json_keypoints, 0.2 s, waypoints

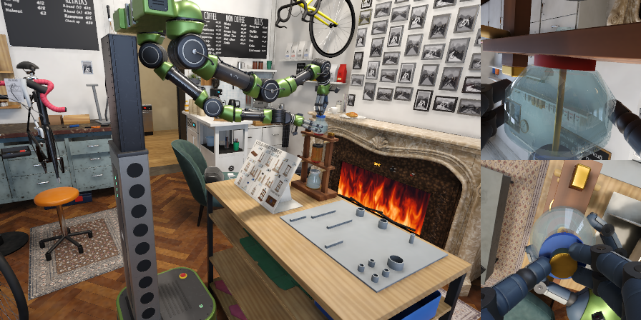R 832 -216 465, 1 -1 -100, -94 -33 -1, 15, tips 0 -17 145, 12 16 146, -12 16 146. L 830 -214 383, 65 -73 -21, 75 67 0, 80, tips 0 48 145, 12 -50 146, -12 -49 147. Base. Camera -317 -1230 657, 51 80 -31, 85 -53 2
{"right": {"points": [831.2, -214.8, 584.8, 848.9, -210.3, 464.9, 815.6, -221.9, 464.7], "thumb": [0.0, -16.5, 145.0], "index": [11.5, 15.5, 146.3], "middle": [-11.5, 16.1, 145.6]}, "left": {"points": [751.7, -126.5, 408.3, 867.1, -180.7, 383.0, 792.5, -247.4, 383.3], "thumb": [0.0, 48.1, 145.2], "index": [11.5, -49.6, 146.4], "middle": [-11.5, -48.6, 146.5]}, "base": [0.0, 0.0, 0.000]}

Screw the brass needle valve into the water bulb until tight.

{"right": {"points": [831.0, -214.8, 583.5, 842.4, -212.4, 463.6, 822.4, -220.4, 463.5], "thumb": [0.0, -15.1, 144.5], "index": [11.5, 14.0, 145.8], "middle": [-11.5, 14.6, 145.2]}, "left": {"points": [751.4, -126.3, 408.2, 861.4, -185.4, 383.0, 797.9, -242.2, 383.2], "thumb": [0.0, 26.6, 143.1], "index": [11.5, -29.7, 145.3], "middle": [-11.5, -29.7, 145.4]}}
